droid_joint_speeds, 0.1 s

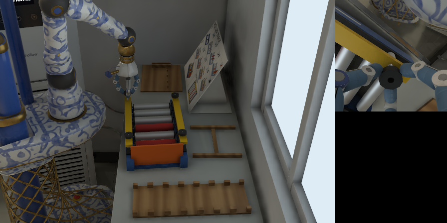R joints -63 -18 -70 140 -21 50 -62, 304 -66 136, -3 1 -100, 34 94 0, 27, tips 0 -21 146, 19 11 146, -18 10 146. Torso joints 493. Base. Camera -302 -1437 1071, 41 71 -57, 87 -50 0

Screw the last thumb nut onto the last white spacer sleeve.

[-0.19, 0.13, -0.24, 0.05, 0.07, -0.17, -0.08, 0.92, 0.000, 0.000, 0.000, 0.000, 0.000, 0.000, 0.000, 0.000, 0.000, 0.000, 0.000, 0.000, 0.00]
